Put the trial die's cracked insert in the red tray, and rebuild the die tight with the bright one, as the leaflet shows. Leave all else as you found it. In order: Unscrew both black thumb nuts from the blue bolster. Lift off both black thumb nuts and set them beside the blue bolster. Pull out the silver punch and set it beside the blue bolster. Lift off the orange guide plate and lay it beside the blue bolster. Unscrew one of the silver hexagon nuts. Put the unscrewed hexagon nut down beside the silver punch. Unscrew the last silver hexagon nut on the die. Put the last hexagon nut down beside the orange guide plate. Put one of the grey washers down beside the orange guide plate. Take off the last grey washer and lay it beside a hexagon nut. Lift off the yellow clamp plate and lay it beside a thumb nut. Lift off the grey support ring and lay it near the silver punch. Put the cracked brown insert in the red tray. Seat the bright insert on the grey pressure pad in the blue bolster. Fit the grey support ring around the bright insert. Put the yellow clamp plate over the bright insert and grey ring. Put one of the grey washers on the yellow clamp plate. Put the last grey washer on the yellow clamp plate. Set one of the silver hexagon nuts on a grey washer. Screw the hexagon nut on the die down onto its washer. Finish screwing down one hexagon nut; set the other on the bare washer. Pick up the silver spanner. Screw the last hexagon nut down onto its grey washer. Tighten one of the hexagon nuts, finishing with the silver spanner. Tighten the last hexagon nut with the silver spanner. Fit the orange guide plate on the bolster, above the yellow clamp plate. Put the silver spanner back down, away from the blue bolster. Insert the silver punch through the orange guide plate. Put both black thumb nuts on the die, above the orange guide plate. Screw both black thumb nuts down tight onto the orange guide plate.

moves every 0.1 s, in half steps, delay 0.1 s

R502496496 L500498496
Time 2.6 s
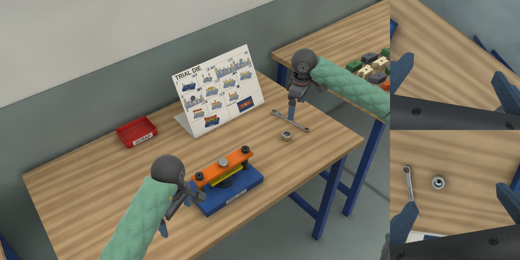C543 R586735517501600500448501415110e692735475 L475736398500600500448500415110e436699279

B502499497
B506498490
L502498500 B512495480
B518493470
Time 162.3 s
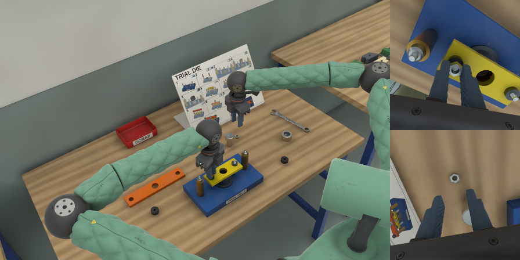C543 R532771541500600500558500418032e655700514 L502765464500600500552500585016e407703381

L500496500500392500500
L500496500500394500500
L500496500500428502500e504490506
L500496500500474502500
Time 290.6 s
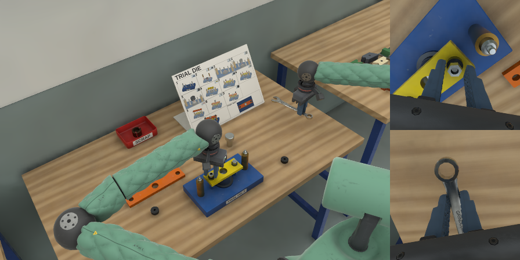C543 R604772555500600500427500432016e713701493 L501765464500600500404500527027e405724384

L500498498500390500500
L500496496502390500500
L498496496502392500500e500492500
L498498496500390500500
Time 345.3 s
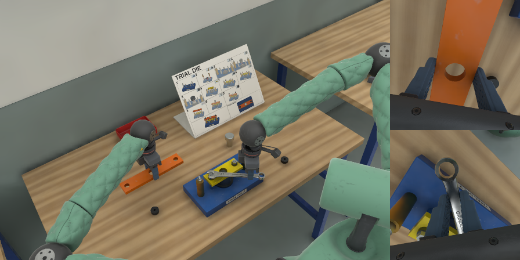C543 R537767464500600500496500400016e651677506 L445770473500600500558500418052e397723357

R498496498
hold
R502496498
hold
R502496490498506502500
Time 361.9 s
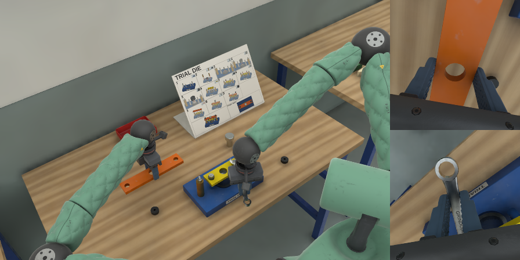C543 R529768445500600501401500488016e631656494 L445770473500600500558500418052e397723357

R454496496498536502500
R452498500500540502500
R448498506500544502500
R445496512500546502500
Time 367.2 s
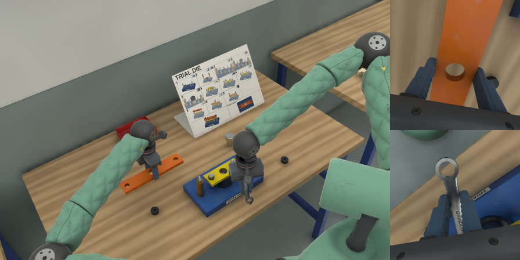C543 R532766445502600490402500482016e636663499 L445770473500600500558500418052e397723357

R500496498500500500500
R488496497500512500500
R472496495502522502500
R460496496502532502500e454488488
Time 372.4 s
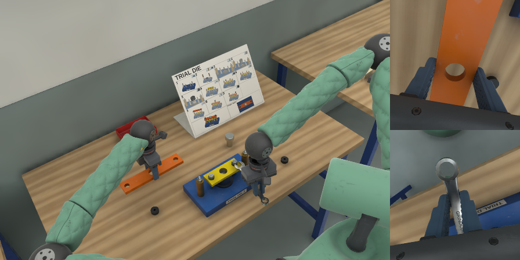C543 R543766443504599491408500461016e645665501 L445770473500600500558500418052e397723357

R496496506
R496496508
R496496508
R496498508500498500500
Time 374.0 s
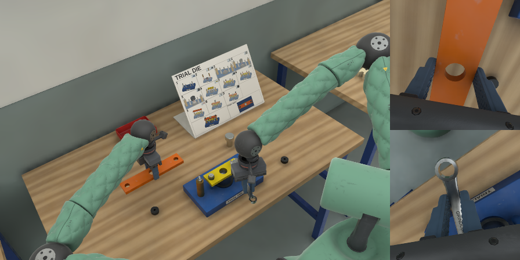C543 R533766445503600491402501480016e636663499 L445770473500600500558500418052e397723357

R430496499500554504500e441484483
R436496505502548506500
R448494508502540506500
R468494507502524506500
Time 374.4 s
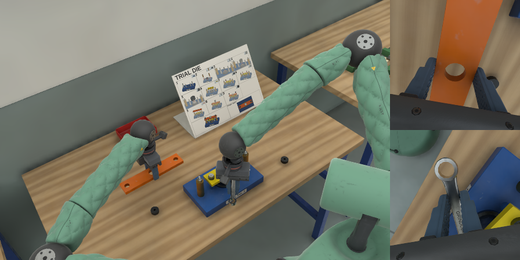C543 R519766445500600490402502519016e624657494 L445770473500600500558500418052e397723357

hold
hold
hold
R504494498502494504500
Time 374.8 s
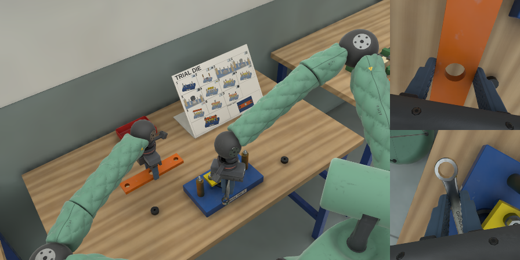C543 R516766445499600491404501527016e621656493 L445770473500600500558500418052e397723357

R514494495502486504500
R515494489500488502500
R509496482500494502500
R507496472
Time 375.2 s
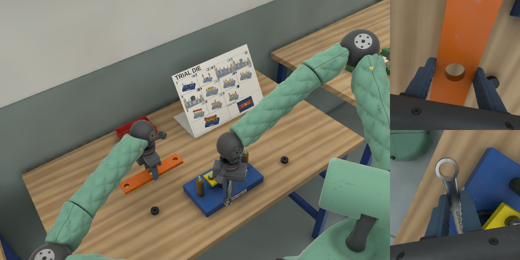C543 R517766444498600491402500522016e623657494 L444770473500600500558500418052e397723357

R505496468
R503496478500498500500
hold
hold
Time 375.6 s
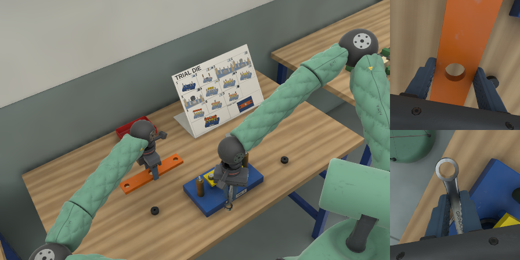C543 R517766439498600491402500520016e621656493 L444770473500600500558500418052e397723357

hold
R506480500512500497500e483476479
R506462502520500495500e480452461
R502448500516500497500e493464470
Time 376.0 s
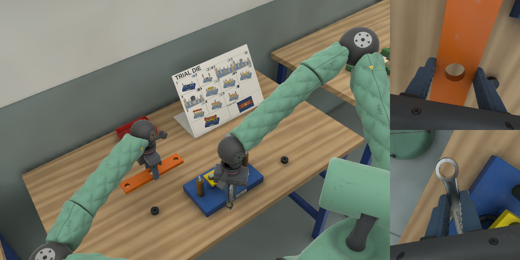C543 R518763440499600496402500520016e621653491 L445770474500600500558500418052e397723357

R506444504e514486491
R525448529500498500500e546504510
R545456558500494500500e573516523
R559474573500488500500e581530532
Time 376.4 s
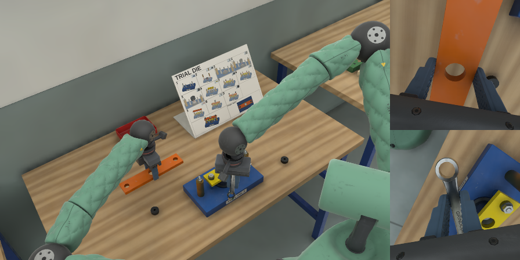C543 R521753444500600500402500519016e627647487 L444770473500600500558500418052e397723357

R563488577500482500500e583538534
R565496579500482500500e581542532
R563496579502482500500e579544527
R563496579502482500500e579544523
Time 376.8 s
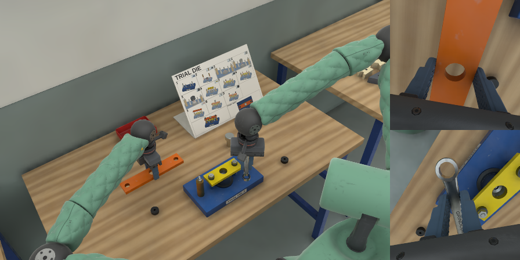C543 R534751462500600500400500507016e648653492 L445770473500600500558500418052e397723357

R565496579502482498500e575546519
R567496581502482498500e575548515
R565496581502482500500e572546511
R563496579502482500500e568544509
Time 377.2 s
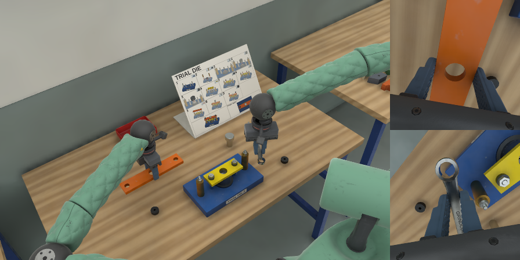C543 R548751480500600500400500492016e668663496 L445770473500600500558500418052e397723357

R563496579500482500500e564544505
R563496581500482500500e560542503
R563496579502482500500e554544502
R563496579502482498500e550540500
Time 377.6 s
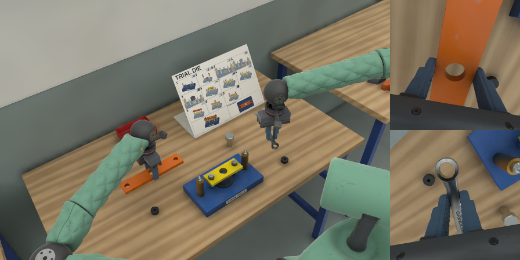C543 R562751498499600499402499478016e685672495 L445770473500600500558500418052e397723356

R567498581502482498500e548540498
R564502583502482500500e544540498
R563506581502482500500e540540500
R561512577502482500500e532540501
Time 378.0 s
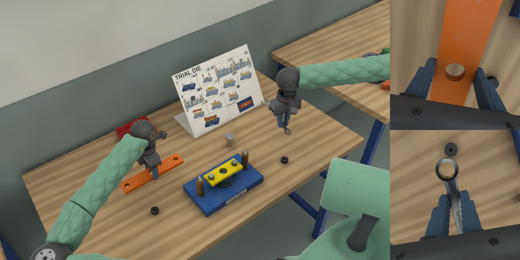C543 R576752516500600500406500465016e699680494 L445770473500600500558500418052e397723356

R563518579502482500500e530536499
R561526577502482500500e524536501
R559532575500482500500e518538505
R557538573502482500500e514538507
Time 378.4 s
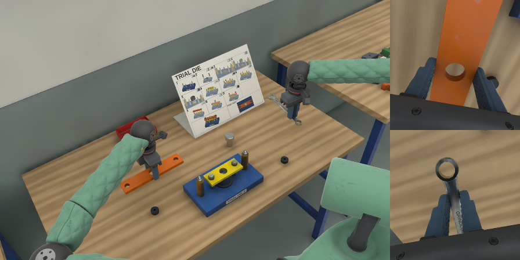C543 R589757533500600500412500452016e708688492 L445770473500600500558500418052e397723356

R555544568502482500500e512536507
R551556562502480500500e508536508
R544566554502482500500e499534512
R532576541502484500500e491536518
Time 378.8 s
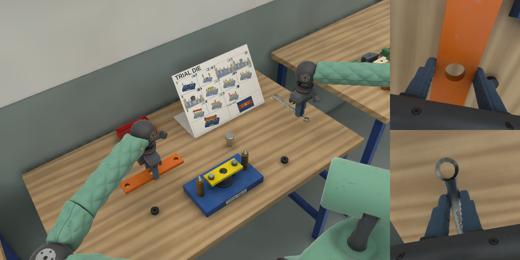C543 R601769548500600500421500439016e713697492 L445770473500600500558500418052e397723356

R521580529502484500500e487534519
R513572515502490500500e483528519
R506556504e483522517
R502538498e483516515
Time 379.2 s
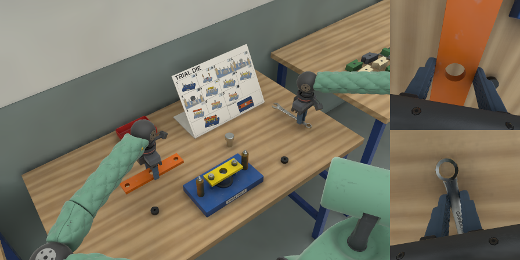C543 R605786554500600500426500432016e714703494 L445770474500600500558500418052e397723356

R502524498
R500510498
R500502498500500500524
hold
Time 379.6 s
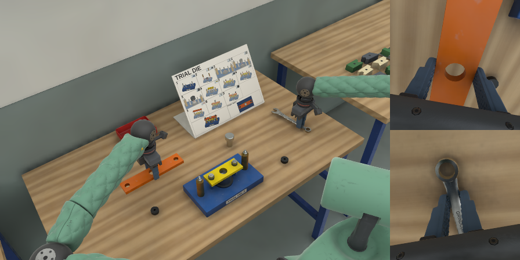C543 R605791554500600500426500432016e713706494 L445770473500600500558500418052e397723356

hold
hold
hold
hold
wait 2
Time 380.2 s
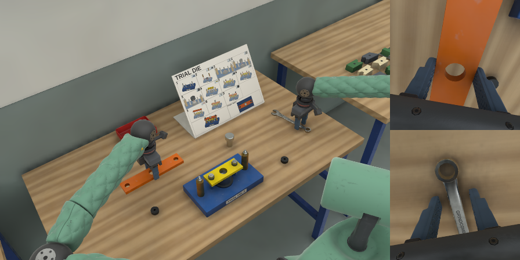C543 R605792554500600500426500432040e713706495 L445770473500600500558500418052e397723356

R498496496
hold
hold
hold
R500474498500498502520 L502472498
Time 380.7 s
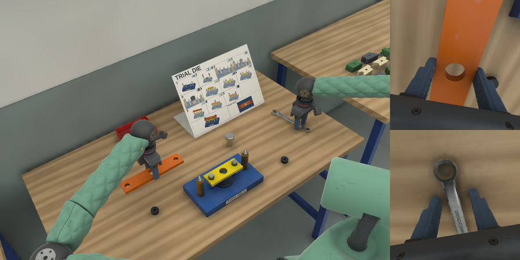C543 R605792554500600500426500432040e713706495 L445770473500600500558500418052e397723356

R498448496500492500500 L502454498
R492422494500478500500e484476503 L506436498
R478408491500464500500e476468507 L516426497
R455414482500456500500e459466516 L542422498
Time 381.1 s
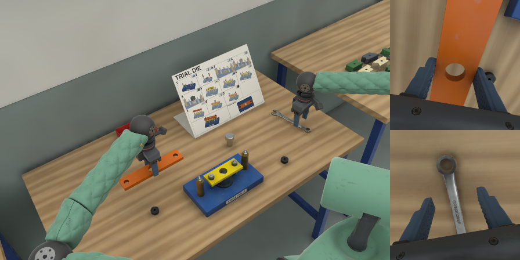C543 R604782554500600500432500427060e714703494 L445763473500600500558500418052e397721357

R429432475500454500500e439466527 L568428499
R413462472500456500500e422474537 L586454498
R401482468500456500500e412480542 L596472498
R401494466500456500500e412486540 L600486498
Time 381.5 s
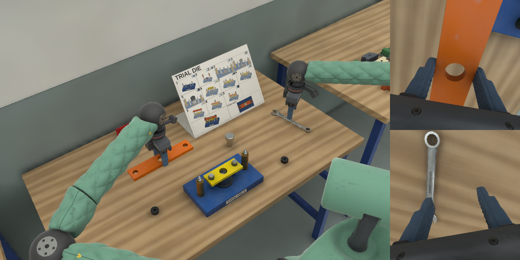C543 R589768549500600500461500408060e704696497 L458751473500600500558500418052e399715363

R397496465500454500500e406490540 L604490499
R397496465500456500500e404494538 L604490497
R400498464500456500500e402496536 L604488495
R401496466502456500500e403498532 L604490497
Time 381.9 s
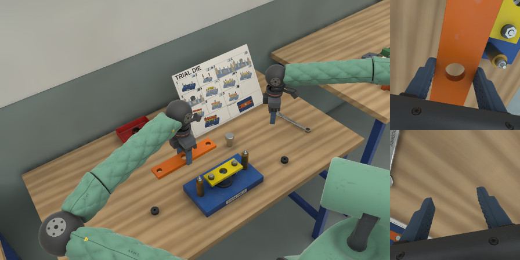C543 R567767542500600500494500400060e686692504 L480750473500600500558500418052e403712375

R401496466502456502500e401504530 L602490496
R399498466500456502500e397508527 L596490496
R401496466500456500500e397506523 L588490498
R403496466500456500500e399510520 L568490499
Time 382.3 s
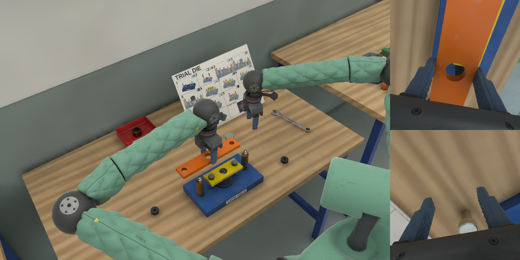C543 R544767535500600500528500404060e667690510 L502750473500600500558500418052e409708389

R413496470500462502500e407514516 L544490498
R431498475500470502500e427512511 L524490497
R455496484502480500500
R478496489502490500500
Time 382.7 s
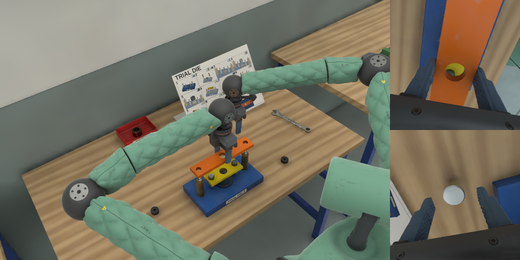C543 R525767529500600500554500416060e649690512 L513750473500600500558500418052e414706396

L502490498
R502496500500500502500
hold
R502500498 L502494498
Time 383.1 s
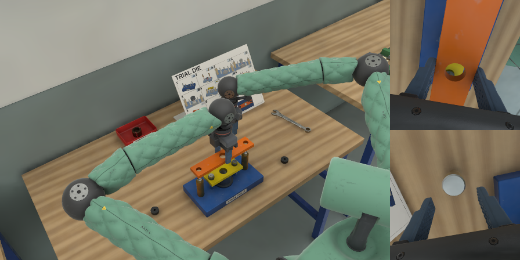C543 R522767528500600500558500418060e646691512 L513750473500600500558500418052e414706396

R504514500 L502510498
R504532502 L500526498
R504544502 L500528498
R504546500e486528509 L502520498
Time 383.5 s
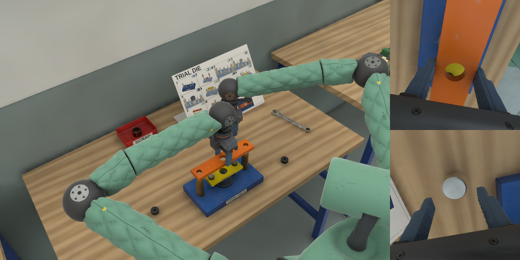C543 R522771528500600500558501418060e646693513 L513755472500600500558500418052e413709397

R504536498 L502512498
R502518498 L502504496
R502508498 L502498496
hold
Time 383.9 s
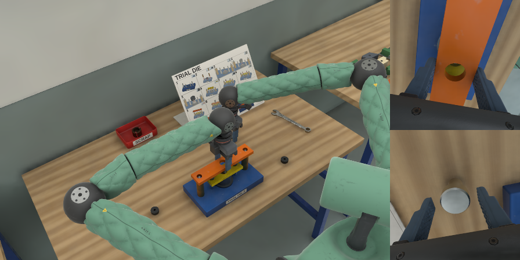C543 R523779529500600500558500418060e646696514 L513760472500600500558500418052e413712397

hold
R500496498500500500460
R500496498500500500460
R502498498500500500460
R502498498500500500460
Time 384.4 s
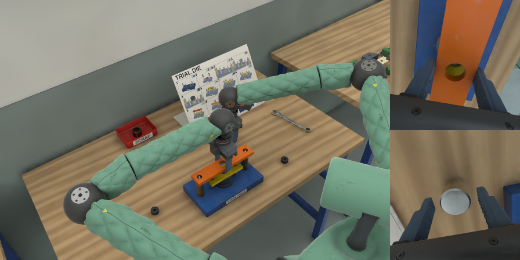C543 R523780529500600500558500418054e646696514 L513761472500600500558500418052e413712397

R502498498500500500490
R502498498500500500490
R502498498500500500490
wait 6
R502482498 L502494498
R502466498 L502500498
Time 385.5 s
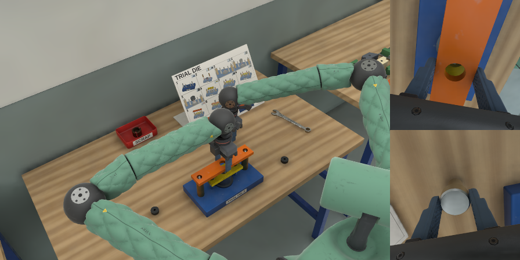C543 R523780529500600500558500418039e646696514 L513761472500600500558500418052e413712397

R502444498 L502500498
R502428498e492478494 L502498498
R502424498e492478494
R500432498e488484495
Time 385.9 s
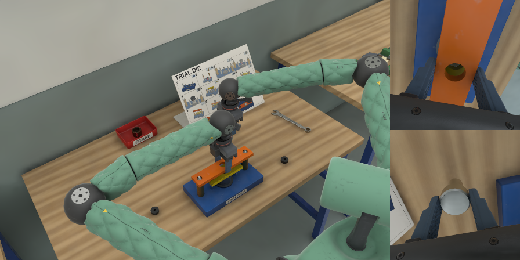C543 R523768529500600500558500418039e647692513 L513763473500600500558500418052e413713397

R500448500e488490497
R502462498e488496499
R502480498e488502501
Re488508503
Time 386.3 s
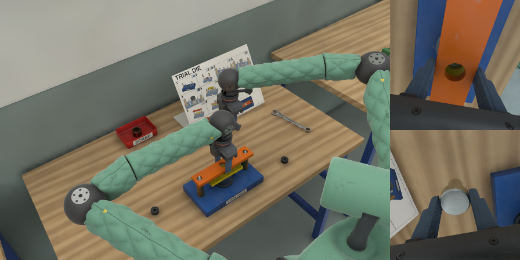C543 R523759529500600500558500418039e647688511 L513763472500600500558500418052e413713397

R502494498
hold
hold
hold
L502490498
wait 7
L502496498500500500522
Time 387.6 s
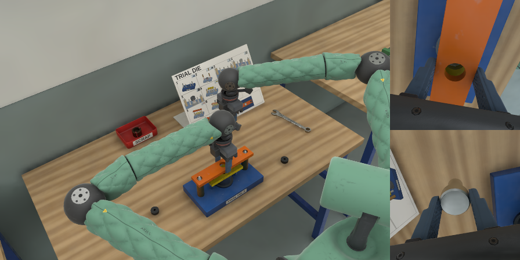C543 R523759529500600500558500418039e648687511 L513763472500600500558500418052e413713397

hold
hold
hold
R500492500 L500496498
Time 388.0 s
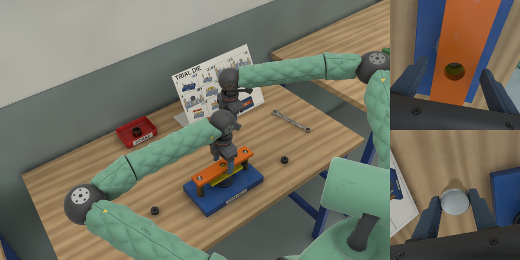C543 R523758529500600500558500418039e648687511 L513762472500600500558500418074e413713397

R500478498 L500478498
R502460496 L494458496
R502442490 L469450483
R497432478e486480493 L441456469500500500474
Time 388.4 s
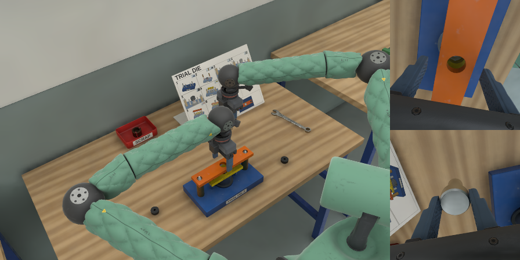C543 R523753529500600500558500418039e648686511 L511757472500600500557500418074e412711396

R490434452e482472489 L420474462
R487444427e480472489 L408490458
R486466411e478482493 L406496458
R484480403498500500500e474486495 L406496460
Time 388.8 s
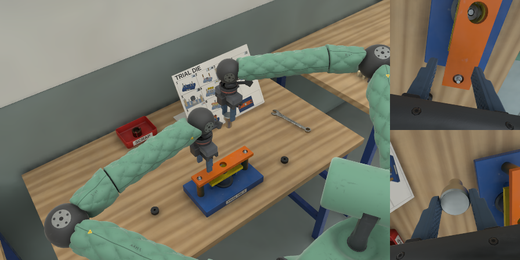C543 R521741517500600501558501418039e647679508 L493752464501600500557500418048e405712379

R486492403e470488495 L410498460500500502500
R486496403e468488495 L410498460
R486496401e464488494 L408496458
R486494403e462486494 L410498458
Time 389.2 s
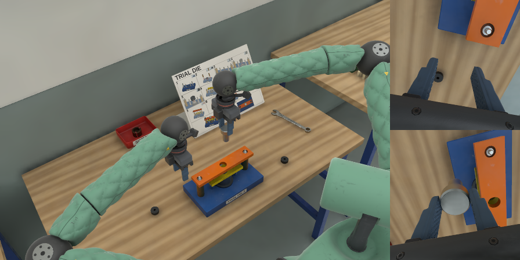C543 R517740495500600500558500418039e643674506 L472753455500600500557500418048e398716358

R488496407e462488494 L414508460
R490496419e462490494 L417524464
R493496440e466494495 L433550471
R496496462 L451572478
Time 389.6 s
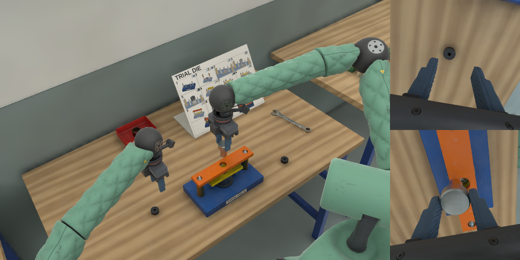C543 R513740476500600500558500418039e636669503 L453757447500600500557500418048e395721338

R501496480 L475584487
R504494494500502500500 L490578496
L500562498e498516496
L502538498
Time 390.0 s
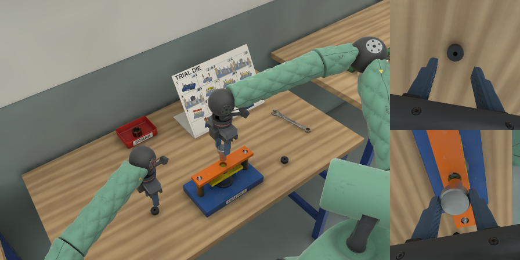C543 R513740473500600500557500418039e635668502 L447775444500600500557500418048e395728331

L502514498
R502496498
hold
hold
hold
